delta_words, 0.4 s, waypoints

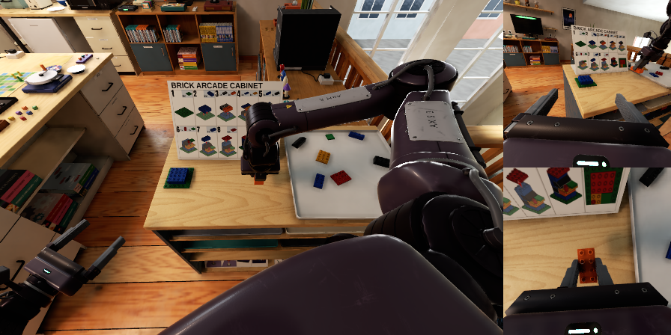R 25 528 397, -1 93 37, 100 0 2, 30. L -378 482 173, 36 19 91, 93 0 -37, 110. Base. Head -31 51. Camera 611, 0 78 63, 100 0 0

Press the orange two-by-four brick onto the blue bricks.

R left 146 up 3 away 19 cw 1 close 30 L left 1 tipaway 0 E500500
